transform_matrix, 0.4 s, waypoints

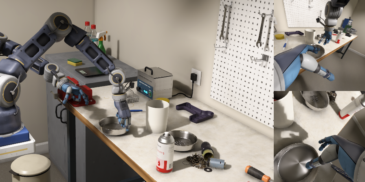R 729 -107 76, 5 46 -89, 4 -89 -46, 61, tips 13 -4 105, 17 83 105, 4 55 98, -8 34 56. L 579 66 135, -29 -80 -53, -94 34 0, 81, tips 13 11 103, 20 -89 104, 5 -90 105, -8 -34 55. Camera -98 -1566 836, 49 80 -34, 86 -51 4
right matrix: 0.998 0.044 0.054 0.729 0.014 -0.887 0.461 -0.107 0.068 -0.459 -0.886 0.076; gripper: 0.061; thumb: 0.013 -0.004 0.105; index: 0.017 0.083 0.105; middle: 0.004 0.055 0.098; ring: -0.008 0.034 0.056
left matrix: -0.183 -0.939 -0.291 0.579 -0.498 0.344 -0.796 0.066 0.848 0.000 -0.531 0.135; gripper: 0.081; thumb: 0.013 0.011 0.103; index: 0.020 -0.089 0.104; middle: 0.005 -0.090 0.105; ring: -0.008 -0.034 0.055

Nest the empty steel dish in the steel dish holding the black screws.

right gripper: 0.081; thumb: 0.013 -0.011 0.103; index: 0.020 0.089 0.105; middle: 0.006 0.090 0.105; ring: -0.008 0.033 0.055
left index: 0.020 -0.090 0.104
